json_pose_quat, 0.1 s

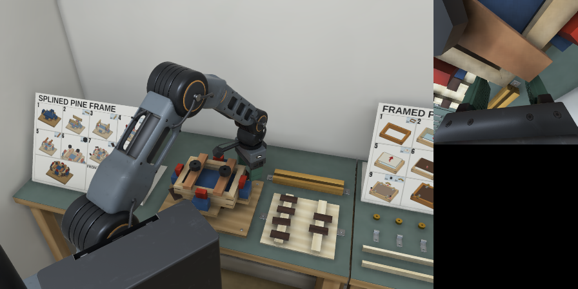R 215 -484 87, 2 0 -100, 99 -12 1, 59. Base. Camera -496 62 882, 68 -41 -61, -55 -84 -4
{"arm": {"position": [0.215, -0.484, 0.087], "rotation": [0.004, 0.749, 0.662, 0.007], "gripper": 0.059}, "base": [0.000, 0.000, 0.000]}

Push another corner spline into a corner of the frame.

{"arm": {"position": [0.209, -0.497, 0.099], "rotation": [0.001, 0.784, 0.621, 0.003], "gripper": 0.070}}
